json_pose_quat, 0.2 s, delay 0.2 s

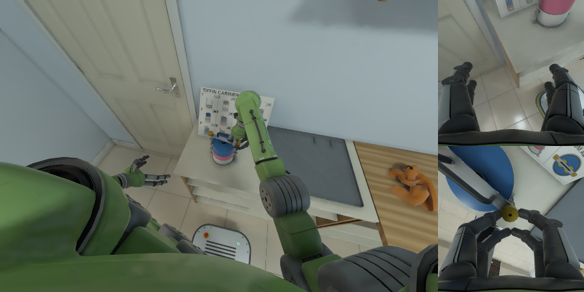R 516 4 189, 0 0 -100, 53 -85 0, 23, tips 18 -20 146, 18 18 146, -18 6 142, -18 -7 142. L 329 375 134, 69 -24 -68, -44 -89 -13, 126, tips 18 74 147, 18 -74 147, -18 -74 147, -18 74 147. Base. Camera 101 16 772, 55 12 -83, 21 -98 0
{"right": {"position": [0.516, 0.004, 0.189], "rotation": [0.000, -0.961, -0.275, 0.000], "gripper": 0.023, "thumb": [0.018, -0.020, 0.146], "index": [0.018, 0.018, 0.146], "middle": [-0.018, 0.006, 0.142], "ring": [-0.018, -0.007, 0.142]}, "left": {"position": [0.329, 0.375, 0.134], "rotation": [0.033, 0.887, -0.233, 0.397], "gripper": 0.126, "thumb": [0.018, 0.074, 0.147], "index": [0.018, -0.074, 0.147], "middle": [-0.018, -0.074, 0.147], "ring": [-0.018, 0.074, 0.147]}, "base": [0.000, 0.000, 0.000]}

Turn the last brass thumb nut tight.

{"right": {"position": [0.516, 0.008, 0.189], "rotation": [0.000, -0.988, -0.153, 0.001], "gripper": 0.008, "thumb": [0.018, -0.011, 0.143], "index": [0.018, 0.007, 0.142], "middle": [-0.018, 0.005, 0.142], "ring": [-0.018, -0.005, 0.142]}, "left": {"position": [0.329, 0.375, 0.133]}}
